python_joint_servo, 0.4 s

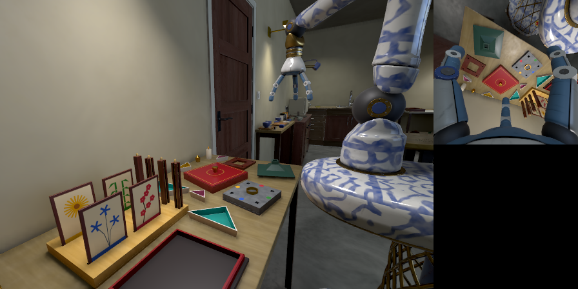R joints 3 -11 -25 116 -5 74 -116, 313 -155 363, 0 0 -100, 0 100 0, 142, tips 0 -82 147, 71 41 147, -71 41 147. Torso joints 571. Base. Camera 149 685 364, 52 -82 -23, -85 -53 -3
arm.servo_j([0.045, -0.200, -0.433, 2.030, -0.087, 1.296, -2.017])
arm.gripper.move(0.142)
arm.move_thumb(0.000, -0.082, 0.147)
arm.move_index(0.071, 0.041, 0.147)
arm.move_middle(-0.071, 0.041, 0.147)
torso.move(0.571)
base.move(0.000, 0.000, 0.000)

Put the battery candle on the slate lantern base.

arm.servo_j([0.044, -0.203, -0.431, 2.032, -0.088, 1.295, -2.014])
base.move(0.060, -0.025, 0.025)
